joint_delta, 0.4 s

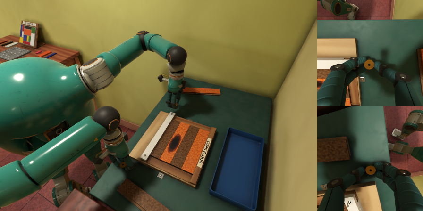R joints 126 6 -73 87 88 -93 -95, 338 200 2, 2 0 -100, -92 -39 -2, 20, tips 0 -20 146, 12 17 146, -12 17 146. L joints -42 61 81 131 98 -98 -54, 198 516 38, 0 -1 -100, -49 87 0, 15, tips 0 17 146, 12 -16 147, -12 -15 146. Torso joints 298. Base. Camera 700 172 585, -66 34 -68, 49 87 -5

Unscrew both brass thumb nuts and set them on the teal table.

R500501500502499501500517t500494500i500514501m500510501 L531491458507467499001485t500497499i500503499m500502499 T499 B500500500
